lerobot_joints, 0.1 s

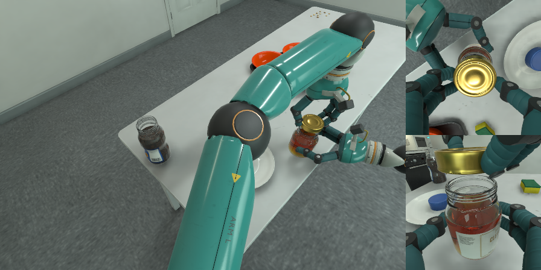R joints 72 72 -40 113 110 -16 54, 588 -66 77, 44 87 -20, 89 -45 -1, 61, tips 0 -39 145, 12 39 147, -12 40 147. L joints 149 22 -95 45 -61 95 152, 596 -67 156, 0 1 -100, -16 99 1, 49, tips 0 36 145, 12 -32 146, -12 -28 146. Torso joints 268. Camera 178 176 611, 64 8 -77, 3 -100 -9
{"right_j1.pos": 71.7, "right_j2.pos": 72.1, "right_j3.pos": -40.4, "right_j4.pos": 112.8, "right_j5.pos": 110.4, "right_j6.pos": -16.3, "right_j7.pos": 54.1, "right_grip.pos": 48, "right_thumb_x.pos": 0.0, "right_thumb_y.pos": -38.7, "right_thumb_z.pos": 144.9, "right_index_x.pos": 11.5, "right_index_y.pos": 38.5, "right_index_z.pos": 146.7, "right_middle_x.pos": -11.5, "right_middle_y.pos": 40.1, "right_middle_z.pos": 146.6, "left_j1.pos": 149.0, "left_j2.pos": 22.5, "left_j3.pos": -95.1, "left_j4.pos": 45.1, "left_j5.pos": -61.2, "left_j6.pos": 95.1, "left_j7.pos": 151.7, "left_grip.pos": 39, "left_thumb_x.pos": 0.0, "left_thumb_y.pos": 35.8, "left_thumb_z.pos": 144.6, "left_index_x.pos": 11.5, "left_index_y.pos": -31.7, "left_index_z.pos": 146.2, "left_middle_x.pos": -11.5, "left_middle_y.pos": -28.1, "left_middle_z.pos": 146.0, "t1.pos": 267.9}

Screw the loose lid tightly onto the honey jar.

{"right_j1.pos": 71.8, "right_j2.pos": 72.2, "right_j3.pos": -40.4, "right_j4.pos": 112.9, "right_j5.pos": 110.4, "right_j6.pos": -16.3, "right_j7.pos": 54.2, "right_grip.pos": 36, "right_thumb_x.pos": 0.0, "right_thumb_y.pos": -4.1, "right_thumb_z.pos": 134.3, "right_index_x.pos": 11.5, "right_index_y.pos": 10.4, "right_index_z.pos": 140.3, "right_middle_x.pos": -11.5, "right_middle_y.pos": 10.9, "right_middle_z.pos": 140.1, "left_j1.pos": 148.1, "left_j2.pos": 23.1, "left_j3.pos": -95.3, "left_j4.pos": 47.3, "left_j5.pos": -61.5, "left_j6.pos": 93.4, "left_j7.pos": 152.7, "left_grip.pos": 27, "left_thumb_x.pos": 0.0, "left_thumb_y.pos": 2.8, "left_thumb_z.pos": 133.5, "left_index_x.pos": 11.5, "left_index_y.pos": -4.3, "left_index_z.pos": 138.1, "left_middle_x.pos": -11.5, "left_middle_y.pos": -3.4, "left_middle_z.pos": 138.2, "t1.pos": 268.0}
